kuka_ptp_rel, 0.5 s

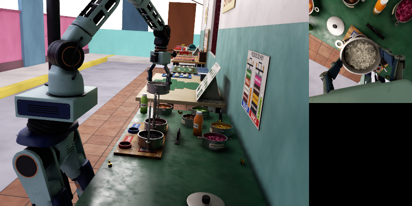R joints -46 35 13 91 -8 55 11, 336 442 260, -1 0 -100, 77 -63 0, 122. Torso joints 422. Base. Camera 492 -1027 548, -11 96 -25, 99 13 5

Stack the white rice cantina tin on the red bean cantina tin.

PTP_REL {A1 -0.36, A2 2.83, A3 -0.48, A4 0.88, A5 -0.67, A6 -3.49, A7 0.49}
GRIP(112.6)
